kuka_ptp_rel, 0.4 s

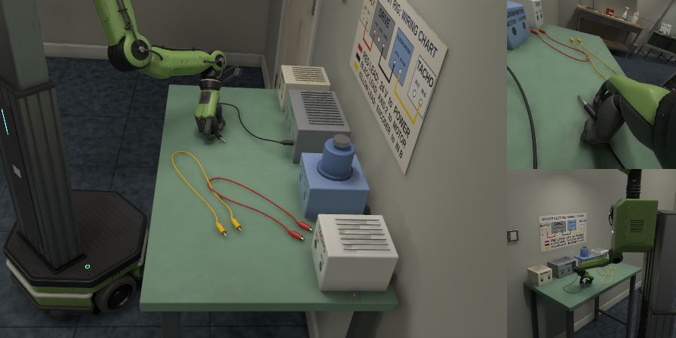R joints -8 29 83 -104 161, 257 -471 2, 11 -28 -95, -93 -37 0, 22, tips 17 21 106, 17 73 107, 6 44 74, -10 40 66. Torso joints 851. Base. Camera -661 -1379 857, 62 51 -60, 68 -73 9

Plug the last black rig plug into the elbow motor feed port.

PTP_REL {A1 0.81, A2 -0.18, A3 -2.41, A4 1.55, A5 -0.74}
